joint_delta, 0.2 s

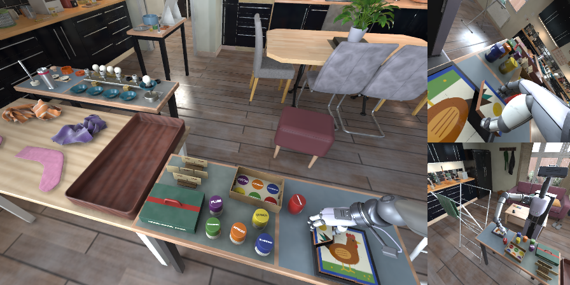R joints 114 39 21 85 -4 -48 -116, 468 -190 893, 0 0 -100, -12 99 0, 50, tips 12 8 105, 20 70 105, 5 71 105, -8 35 47. Torso joints 836. Base. Camera 125 31 1510, 64 29 -71, 41 -91 0

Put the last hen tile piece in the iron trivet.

R497499501497501499499485t500515498i499492499m500493499r500500500 B500500500
